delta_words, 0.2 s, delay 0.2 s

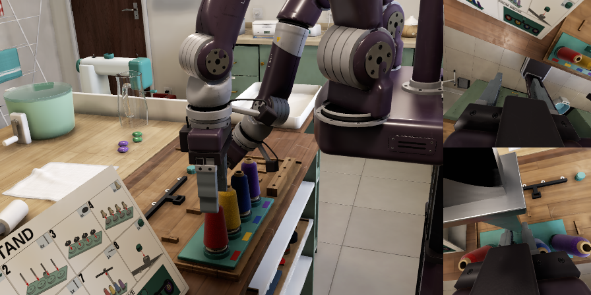R -41 497 1052, -59 77 24, 36 -1 93, 21. L -29 369 707, 0 100 1, 19 -1 98, 62. Base. Camera 650, -2 38 93, 100 4 0

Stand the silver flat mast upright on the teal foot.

R down 6 near 1 tipaway 0 close 21 L left 1 tipaway 0 B500500500
